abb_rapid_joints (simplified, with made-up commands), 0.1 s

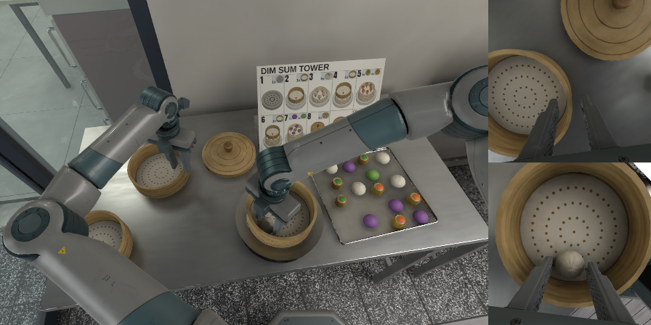R joints 118 -13 -109 98 -64 64 -34, 416 197 99, 0 0 -100, -72 -69 0, 53. L joints 96 63 -92 94 93 -93 13, 604 460 96, 0 0 -100, -31 -95 0, 34. Torso joints 579. Base. Camera 122 256 802, 57 1 -82, 0 -100 -1
T_ROB_R: MoveAbsJ [117.7,-12.9,-108.7,98.2,-63.9,63.7,-33.5], v10, fine, tool0;
T_ROB_R: g_MoveTo 53.1;
T_ROB_L: MoveAbsJ [96.2,62.6,-92.1,94.0,92.9,-92.8,13.2], v10, fine, tool0;
T_ROB_L: g_MoveTo 34.4;
Set_torso [579.3];
Set_base [0.0,0.0,0.0];

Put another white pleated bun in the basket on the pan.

T_ROB_R: MoveAbsJ [122.0,-9.8,-104.3,97.7,-59.6,68.5,-33.7], v300, fine, tool0;
T_ROB_R: g_MoveTo 57.1;
Set_base [-0.1,0.2,0.0];
